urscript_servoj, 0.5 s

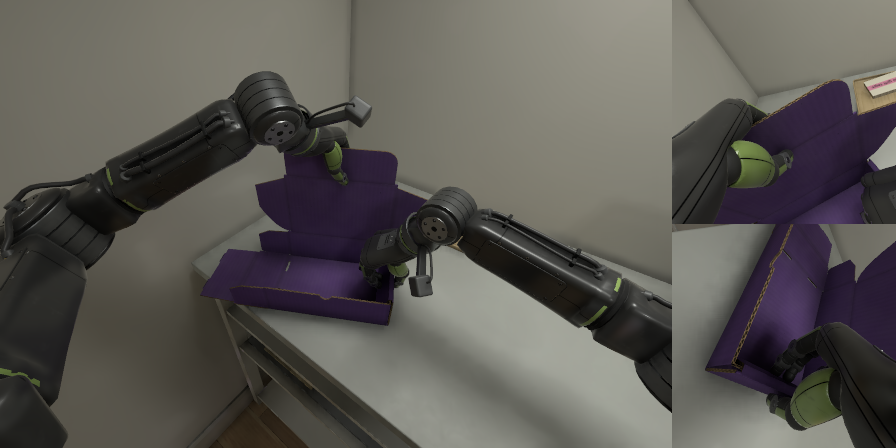R joints 74 15 -76 84 71 -67 -25, 520 47 46, 24 -18 -95, 9 98 -16, 17, tips 16 31 124, 24 61 126, 7 64 124, -10 42 59, -22 41 53. L joints 81 44 -61 104 57 -79 61, 571 153 220, 15 -23 -96, -99 -4 -15, 0, tips 16 -53 121, 20 -65 124, 4 -64 124, -12 -63 121, -28 -89 109. Torso joints 322. Base. Head 17 39. Camera 104 26 522, 74 22 -63, 29 -96 0
servoj([1.2962, 0.2551, -1.3307, 1.4574, 1.2412, -1.1650, -0.4287]) # right
rq_move(211) # right
set_thumb([0.016, 0.031, 0.124]) # right
set_index([0.024, 0.061, 0.126]) # right
set_middle([0.007, 0.064, 0.124]) # right
set_ring([-0.010, 0.042, 0.059]) # right
set_little([-0.022, 0.041, 0.053]) # right
servoj([1.4132, 0.7631, -1.0594, 1.8189, 0.9868, -1.3786, 1.0572]) # left
rq_move(255) # left
set_thumb([0.016, -0.053, 0.121]) # left
set_index([0.020, -0.065, 0.124]) # left
set_middle([0.004, -0.064, 0.124]) # left
set_ring([-0.012, -0.063, 0.121]) # left
set_little([-0.028, -0.089, 0.109]) # left
set_torso([0.322])
set_base([0.000, 0.000, 0.0000])
set_head([0.2913, 0.6863])

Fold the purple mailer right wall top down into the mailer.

servoj([1.2985, 0.2527, -1.3320, 1.4560, 1.2409, -1.1695, -0.4259]) # right
rq_move(255) # right
set_thumb([0.020, 0.060, 0.112]) # right
set_index([0.021, 0.045, 0.121]) # right
set_middle([0.005, 0.051, 0.119]) # right
set_ring([-0.010, 0.042, 0.058]) # right
set_little([-0.022, 0.041, 0.052]) # right
servoj([1.3994, 0.7647, -1.0628, 1.8172, 0.9886, -1.3703, 1.0638]) # left
set_thumb([0.019, -0.075, 0.107]) # left
set_index([0.020, -0.052, 0.120]) # left
set_middle([0.004, -0.056, 0.121]) # left
set_ring([-0.012, -0.061, 0.120]) # left
set_little([-0.028, -0.089, 0.110]) # left
set_base([0.000, 0.000, 0.0002])
set_head([0.2896, 0.6867])
